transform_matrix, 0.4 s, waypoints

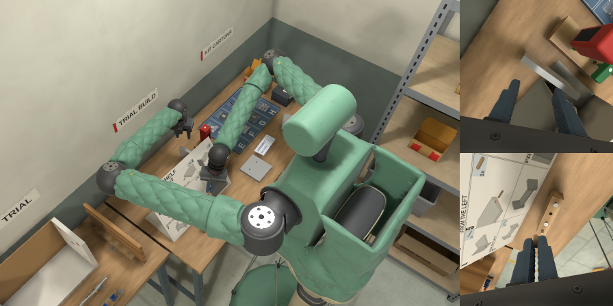R 472 38 1030, 0 29 -96, -75 -63 -19, 6. L 751 -92 1061, 0 -10 -100, -86 -50 5, 45. Base. Camera -150 740 2596, 35 -47 -81, -77 -63 4
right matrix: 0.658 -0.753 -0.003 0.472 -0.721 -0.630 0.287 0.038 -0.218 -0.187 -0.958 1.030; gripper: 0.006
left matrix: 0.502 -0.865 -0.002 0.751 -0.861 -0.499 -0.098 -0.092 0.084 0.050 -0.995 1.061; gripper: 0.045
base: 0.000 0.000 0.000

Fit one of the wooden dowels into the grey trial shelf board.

right matrix: 0.658 -0.753 -0.003 0.472 -0.721 -0.630 0.287 0.038 -0.219 -0.187 -0.958 1.030; gripper: 0.000
left matrix: 0.832 -0.554 -0.002 0.741 -0.553 -0.831 -0.052 -0.097 0.027 0.044 -0.999 1.039
